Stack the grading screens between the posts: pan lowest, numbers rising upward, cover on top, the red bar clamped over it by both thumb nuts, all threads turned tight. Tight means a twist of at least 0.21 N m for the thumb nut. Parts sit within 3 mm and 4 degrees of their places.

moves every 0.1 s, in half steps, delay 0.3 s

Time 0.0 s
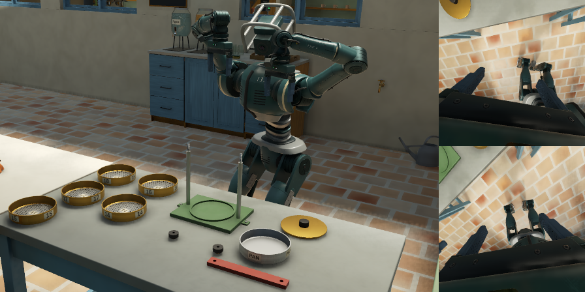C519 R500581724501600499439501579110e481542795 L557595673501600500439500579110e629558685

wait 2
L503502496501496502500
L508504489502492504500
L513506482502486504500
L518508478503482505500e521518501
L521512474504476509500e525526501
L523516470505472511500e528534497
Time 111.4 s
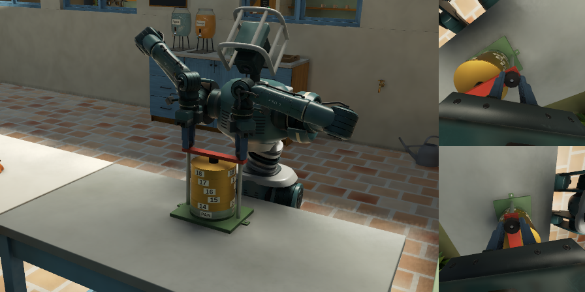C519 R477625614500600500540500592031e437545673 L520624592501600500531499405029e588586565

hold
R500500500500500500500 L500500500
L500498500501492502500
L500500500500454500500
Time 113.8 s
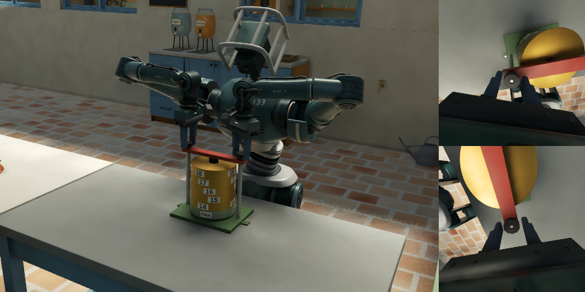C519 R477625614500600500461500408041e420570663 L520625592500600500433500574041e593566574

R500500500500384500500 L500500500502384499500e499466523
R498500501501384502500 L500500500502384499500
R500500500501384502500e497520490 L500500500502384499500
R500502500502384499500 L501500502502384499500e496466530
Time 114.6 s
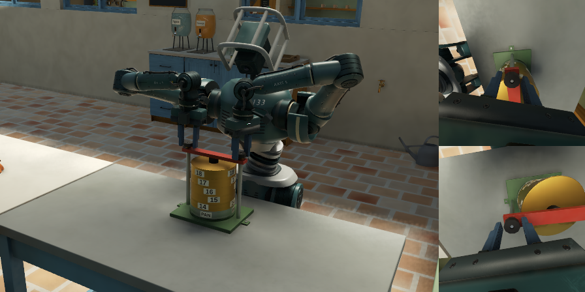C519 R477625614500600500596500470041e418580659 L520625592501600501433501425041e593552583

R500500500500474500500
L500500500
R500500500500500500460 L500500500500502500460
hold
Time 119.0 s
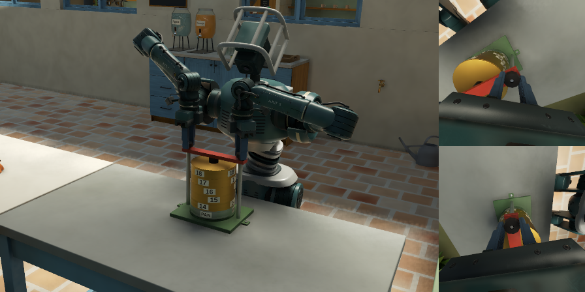C519 R477625614500600500540500592031e436546672 L520624591501600500531499405029e588587565

hold
hold
hold
L500500500500474500500
L500500500502430499500e506480506
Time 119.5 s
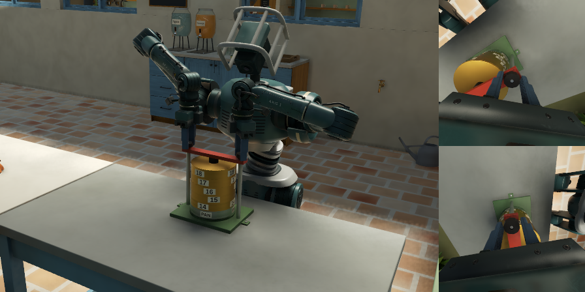C519 R477625614500600501540499592042e436546672 L520625591500600500531500405040e588587565

R500500500500474500500e496504500 L500500500502396499500
R500498500500430500500 L500498500500384500500
R500500500500398500500 L500500500499384498500
R500502500500386500500e468534488 L500500500501384497500
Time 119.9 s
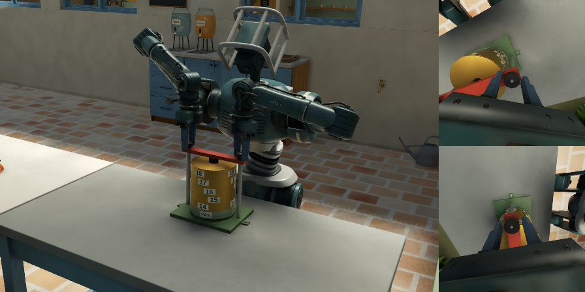C519 R477625614500600500540500592042e436546672 L520625592500600500551500414041e589585565

R500502500502384499500 L500500500502384499500
R500500500503384501500 L500498500500384500500e508474510
R500500500501384502500e477532487 L500500500500384500500
R499500498500384500500 L500500500502384499500
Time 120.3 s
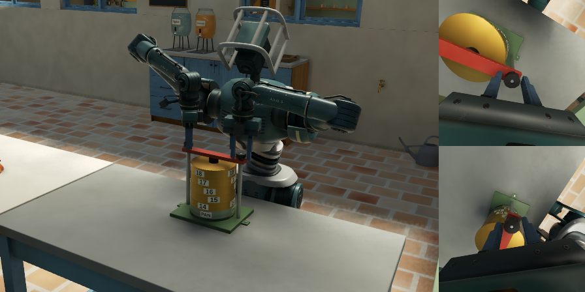C519 R477625614500600500478500598042e431551670 L520625592501600500598499480041e590581567

R500500500502384499500e481532490 L500500500502384499500e506476511
R500500500503384501500 L500500500501384497500
R500500500501384502500e487528489 L500500500499384498500
R500500500500384500500 L500500500500384500500
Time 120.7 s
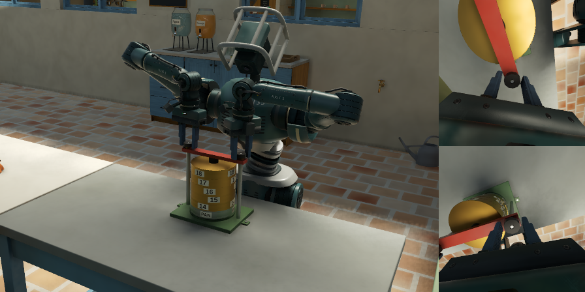C519 R477625614500600499413500549042e425558668 L520625592500600500581500559041e592576568

R500502500502384499500e487528489 L500500500500384500500e506472515
R500502500503384501500 L500500500502384499500
R500500500501384502500 L500500500502384499500e504470516
R500500500500384500500 L500500500502384499500
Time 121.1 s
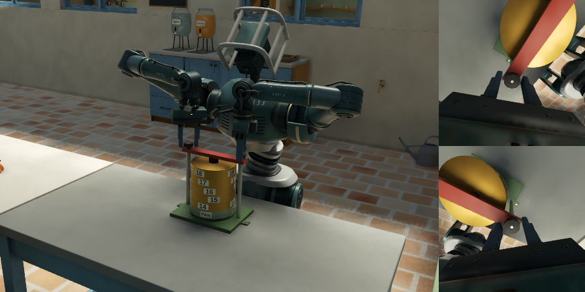C519 R477625614500600500405500468042e422565665 L520625592500600500510500600041e593571571

R500500500500384500500e492524490 L500498500500384500500
R500500500503384501500 L498500501500384500500
R500500500501384502500 L501500502500386500500e503468521
R500502500500384500500e495524491 L500500500502386499500
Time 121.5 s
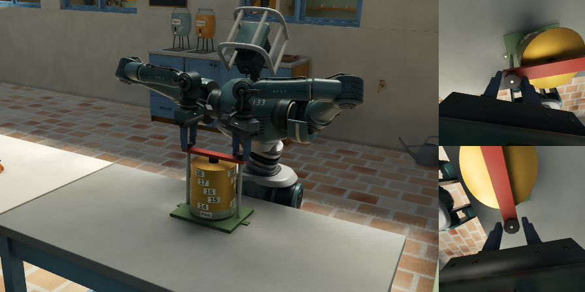C519 R477625614500600500461500408042e420571663 L520625591501600500433500574041e593565574

R498500501500384500500 L500498500502384499500
R500500500503384501500 L498500501502384499500e500466525
R500500500503384501500 L500500500500384500500
R500500500500384500500e498520492 L500500500500384500500
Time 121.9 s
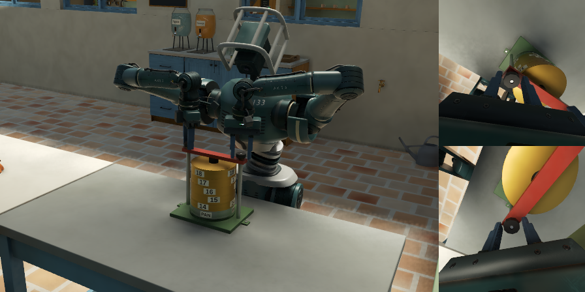C519 R477625614500600500542500409042e418576661 L520625592501600500400501500041e594559578

R500500500500384500500 L501500502500410500500
R500502500501384502500 L500500500500454500500
R501502497500410500500e501518490
R499500498500454500500
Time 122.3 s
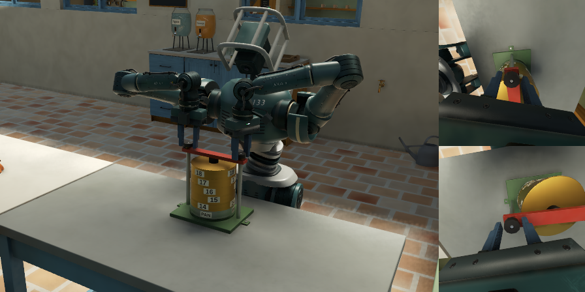C519 R477625614500600500596500470042e418581659 L520625592501600500433501426041e593552584

hold
R501500502 L500500500500500500500
R500500500500500500460 L500500500500500500460
R500500500500500500460
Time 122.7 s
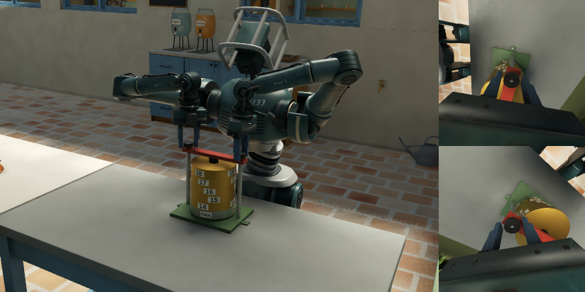C519 R477625614500600500595500531042e417585657 L520625592501600500450500413041e593550585

R500500500500500500460
hold
hold
hold
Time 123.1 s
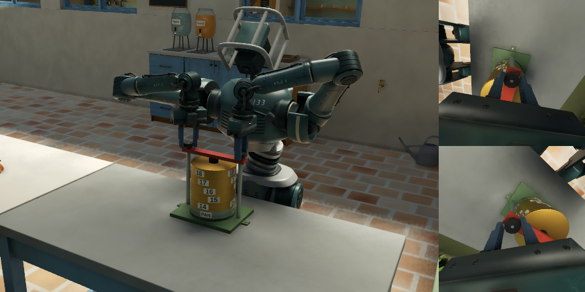C519 R477625614500600500595500532031e417585657 L520625592501600500450500413030e593550585

R500500500500526500500
R500500500500570500500
R500500500500604500500e501474511 L500500500500524500500
R500500500500614500500 L500500500500570500500e505518484
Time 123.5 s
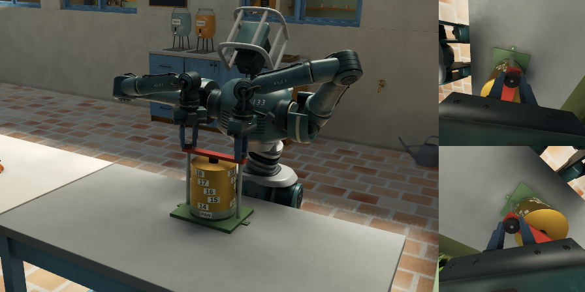C519 R477625614500600500597500526030e417585657 L520625592501600500450501413029e593550585

R500500500497616499500 L500500500498604501500
R500500500497616499500 L500500500499614503500
R500500500499616498500e503476510 L500500500499616503500e504534475
R500500500499616498500 L500500500499616503500
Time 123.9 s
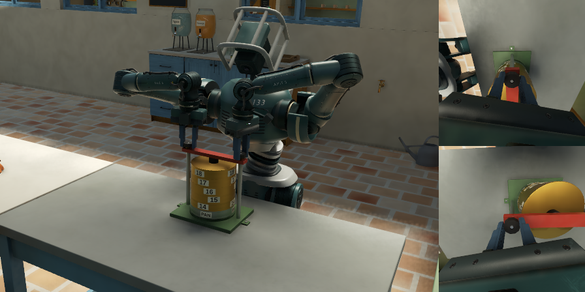C519 R477625614500600500592500460030e418581659 L520625592501600500425501434029e593552583

R500500500499616498500 L500500500498616501500
R500500500498616501500e506474511 L499500498500616500500e500530479
R500500500498618501500 L499500498500616500500
R500500500497618499500e508470514 L497500499499616503500
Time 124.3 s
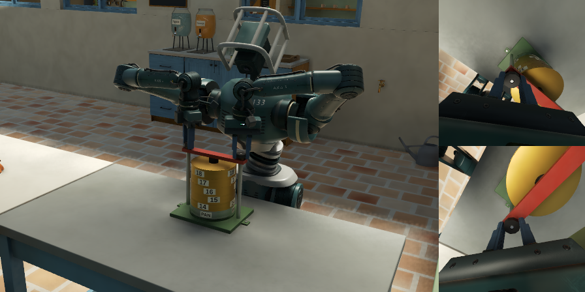C519 R477625614500600500532500405030e418576661 L520625592501600500401501511029e594559578

R500500500497616499500 L497500499499616503500
R500500500497616499500 L497500499499616503500e498524488
R500500500497616499500 L497498499500616500500
R500500500498616501500e514468513 L497498499498616501500
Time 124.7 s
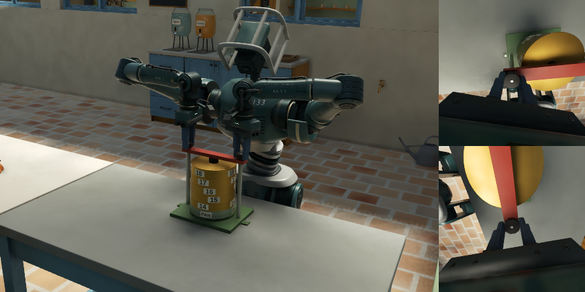C519 R477625614500600500442500419030e420569663 L520625592500600500451500587029e593567573

R500500500498616501500 L498498501499616503500
R500500500498616501500 L498498501499616503500e496522489
R500500500498616501500 L498498501498616501500
R500500500498616501500e520466512 L498498501498616501500
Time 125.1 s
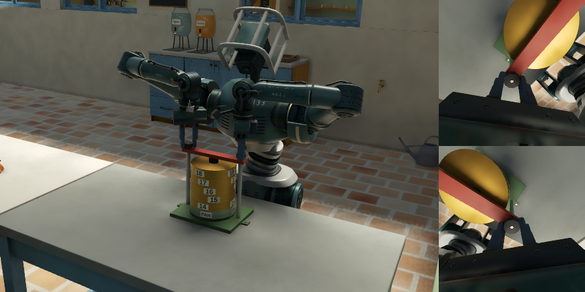C519 R477625614500600500402500479030e422565665 L520625592501600500521500598029e593571571

R500500500498618501500 L498498501501616502500e495522491
R500500500498618501500 L498498501501618502500
R500500500498620501500e526464513 L498498501499618503500
R500500500498622501500 L498498501499620503500
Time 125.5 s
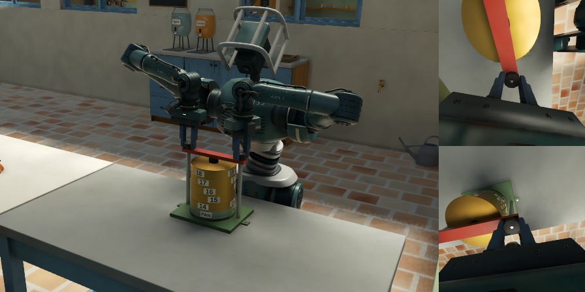C519 R477625614500600500424500565029e426557668 L520625591501600500591499541029e591578568

R500500500498596501500 L499500498499620503500e494520494
R500500500500550500500 L498500501501620502500
L498500501501594502500
L497500499499550503500
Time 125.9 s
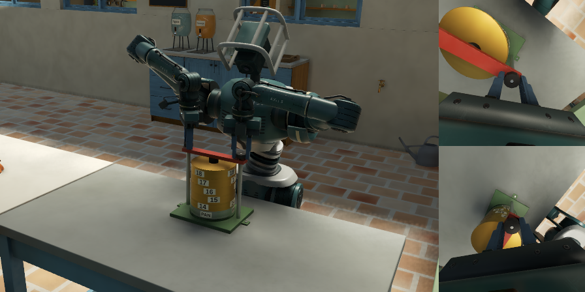C519 R477625614499600500487500599031e430552670 L520625592501600500595499470031e590582566

hold
L500500500500504500500
hold
hold
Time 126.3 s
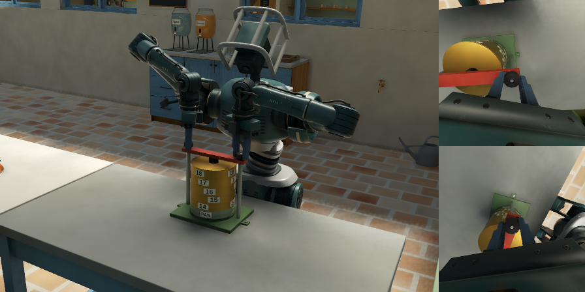C519 R477625614500600500499500600029e432550671 L520625591500600500567500426031e589585565

hold
R500500500500534500500
R500500500500562500500e521478509
R500500500500552500500
R500500500500524500500
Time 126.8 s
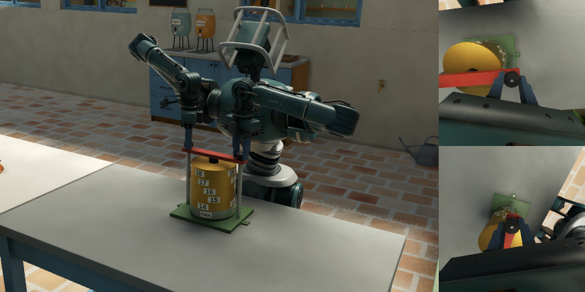C519 R477625614500600500500500600029e432549671 L520625591501600500567500426031e589585565

hold
hold
R500500500500502500524 L500500500500502500524
hold
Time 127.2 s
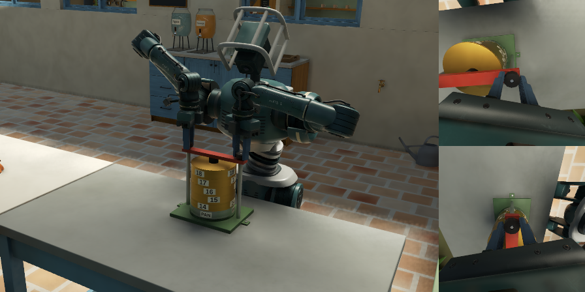C519 R477625614500600500528500596031e435547672 L520625591501600500567500426031e589585565

hold
hold
hold
hold
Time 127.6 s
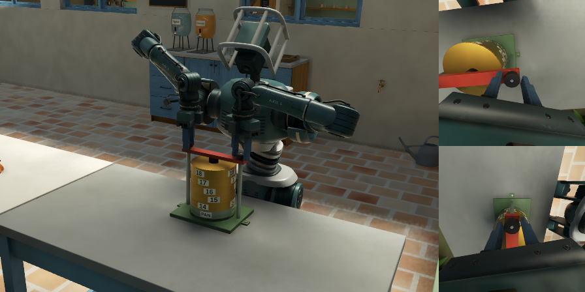C519 R477625614500600500528500596040e435547672 L520625591501600500567500426045e589585565

R500496500 L500498500
R500484500 L500486500
R498468501 L502468499
R485452510 L515450494e516472509
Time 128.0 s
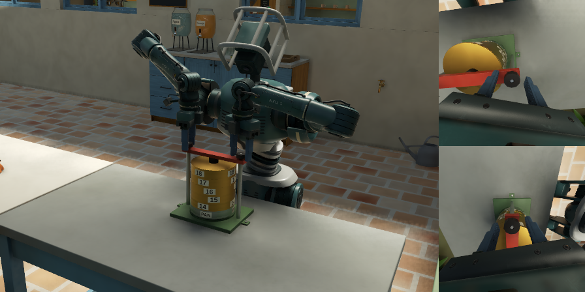C519 R477625614500600500528500596055e435547672 L520625591501600500567500425055e589585565

R468444520 L533444484e541462516
R442460532e458520557 L561460469e572478520
R419486544e438542566 L581486456500500500500e592508518
R408502548500500500500e434554571 L591502450e598528521
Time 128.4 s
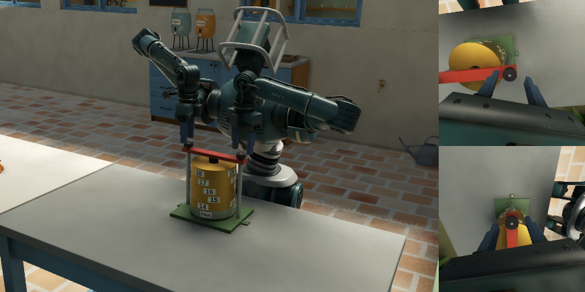C519 R475618615500600500528500596055e434546675 L522617590501600500566500425055e590582566

R411504549e437564569 L589506451e593532524
R421504543e450558559 L580504458
R435504536 L563502465
R458504523 L542502477
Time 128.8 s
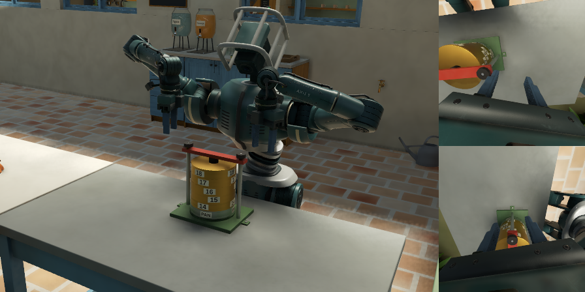C519 R458614624500600499528500596055e423553688 L538614581500600500567500425055e607582570

R477502513 L523502487
L509500495
R496500502
L500500500
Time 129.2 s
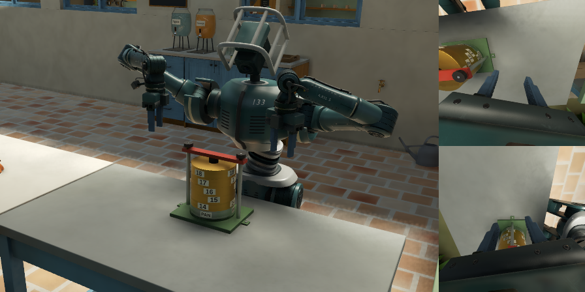C519 R447615631500600500528500596055e416563699 L550615575500600500567500425055e620587575

R500500500
hold
hold
hold
R499500498
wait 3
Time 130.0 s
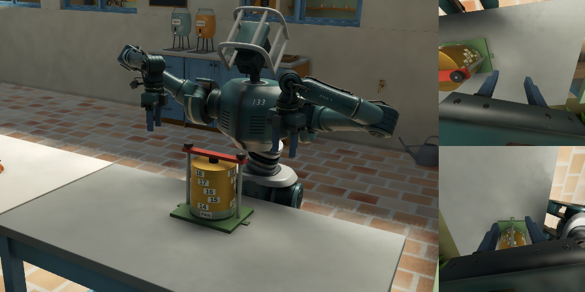C519 R446615631500600500528500596055e415564700 L551614575501600500567500425055e621587575

hold
hold
hold
hold
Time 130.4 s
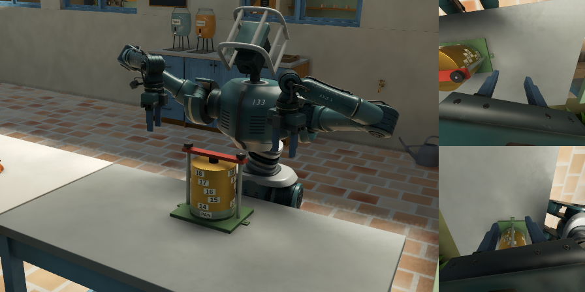C519 R446615631500600500528500596055e415564699 L551614575501600500567500425055e621587575

hold
hold
hold
hold
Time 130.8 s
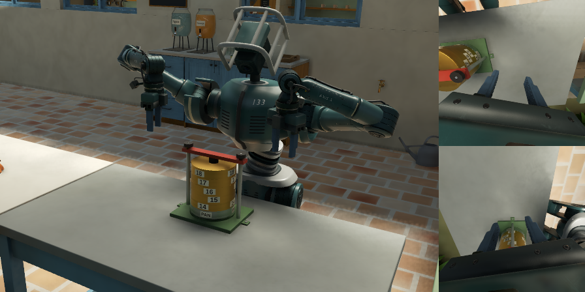C519 R446615631500600500528500596055e415564699 L551614575501600500567500425055e621587575

done
